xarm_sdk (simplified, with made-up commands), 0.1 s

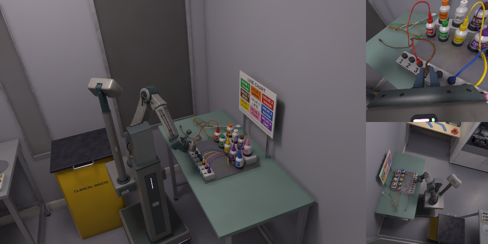R -190 -319 126, 40 -64 -66, -87 -48 -6, 12. Base. Camera -1606 340 1295, 78 -33 -53, -44 -89 -9
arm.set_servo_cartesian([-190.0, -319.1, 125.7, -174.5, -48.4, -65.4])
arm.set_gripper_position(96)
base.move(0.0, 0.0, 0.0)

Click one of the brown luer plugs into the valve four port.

arm.set_servo_cartesian([-185.8, -326.9, 116.6, -178.4, -45.2, -66.9])
arm.set_gripper_position(2)
